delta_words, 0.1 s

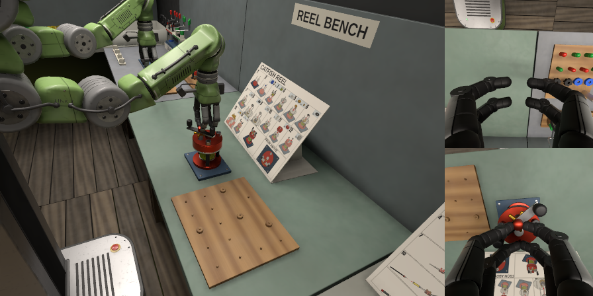R -28 426 731, 0 100 0, -38 0 93, 12, tips 18 -15 146, 18 14 146, -18 7 144, -18 -4 142. L -296 384 1141, 0 100 0, -43 0 90, 22, tips 18 19 130, 18 -19 131, -18 -19 131, -18 19 131. Base. Camera 588, 3 57 82, 100 -6 0

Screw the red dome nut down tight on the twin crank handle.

R up 1 tipaway 0 close 12t500511496i500485494m500492497r500505498 L near 1 tipaway 0 close 1t500500500i500500500m500500500r500500500 B500500500
